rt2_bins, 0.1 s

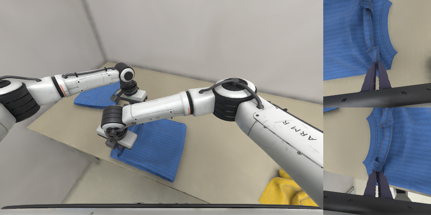R 352 186 854, 9 23 -97, -34 -91 -24, 7. L 530 125 854, -3 -6 -100, 35 94 -7, 8. Base. Head 0 50. Camera 147 0 1371, 64 0 -77, 0 -100 0

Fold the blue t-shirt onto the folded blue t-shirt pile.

0 128 128 127 128 128 128 245 128 128 126 128 128 128 247 128 128 128 128 128
